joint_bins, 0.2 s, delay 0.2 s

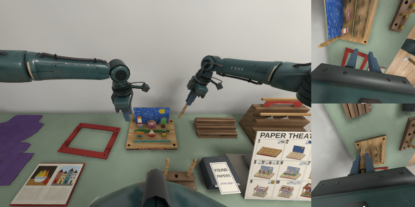R joints 96 31 -108 67 -67 70 -59, 580 -170 228, 0 25 -97, -100 0 -1, 13. L joints 105 30 -112 97 101 -74 -28, 470 120 243, 0 0 -100, -100 1 0, 30. Torso joints 470. Base. Head 0 41. Camera 114 1 625, 75 0 -66, 0 -100 0

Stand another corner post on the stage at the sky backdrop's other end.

120 114 130 106 129 128 120 0 128 128 128 128 128 128 128 70 128 128 128 128 128 128
